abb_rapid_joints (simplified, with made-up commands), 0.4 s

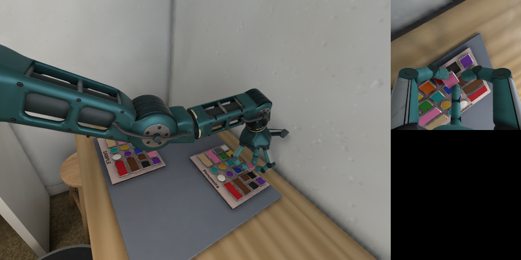R joints 6 56 44 10 -68 135, 706 -87 47, 1 -29 -96, -84 -52 15, 29, tips 0 -24 136, 18 10 135, -21 12 136. Torso joints 594. Base. Camera 283 -324 476, 47 66 -58, 86 -50 12
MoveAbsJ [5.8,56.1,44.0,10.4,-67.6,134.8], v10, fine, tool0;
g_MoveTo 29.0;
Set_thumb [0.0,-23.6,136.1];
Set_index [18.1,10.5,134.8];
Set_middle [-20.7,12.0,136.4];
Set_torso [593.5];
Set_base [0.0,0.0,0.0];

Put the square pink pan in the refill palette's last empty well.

MoveAbsJ [7.4,58.3,37.1,11.8,-63.2,131.9], v80, fine, tool0;
g_MoveTo 14.0;
Set_thumb [0.0,-21.3,135.0];
Set_index [18.2,10.1,134.9];
Set_middle [-17.8,9.0,134.4];
